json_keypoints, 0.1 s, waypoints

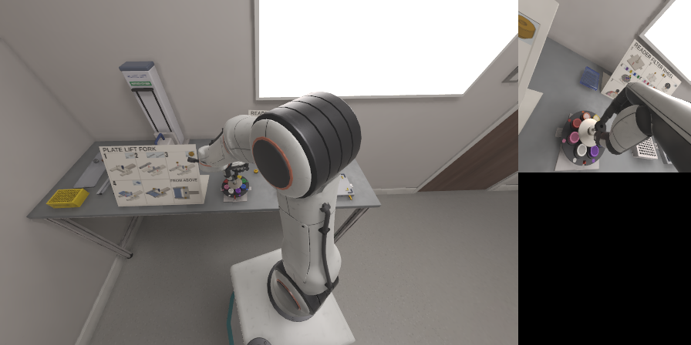R 566 79 115, 0 -4 -100, 81 -59 2, 11, tips 22 44 177, 22 87 178, 10 64 89, -14 61 79, -31 59 72. Base. Camera 15 133 767, 62 -20 -76, -31 -95 0
{"arm": {"points": [566.1, 84.2, 234.6, 553.6, 88.5, 114.3, 578.5, 70.2, 115.0], "thumb": [22.1, 43.6, 176.6], "index": [21.8, 87.5, 178.2], "middle": [9.7, 64.3, 89.1], "ring": [-14.0, 60.8, 79.3], "little": [-31.0, 59.3, 71.8]}, "base": [0.0, 0.0, 0.000]}

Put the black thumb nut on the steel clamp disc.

{"arm": {"points": [567.7, 87.4, 233.8, 558.8, 86.4, 113.7, 574.9, 74.6, 114.3], "thumb": [23.4, 54.6, 173.7], "index": [23.0, 76.5, 175.1], "middle": [9.7, 64.3, 89.0], "ring": [-14.2, 60.8, 79.3], "little": [-30.3, 59.1, 72.6]}, "base": [0.3, 0.4, 0.000]}
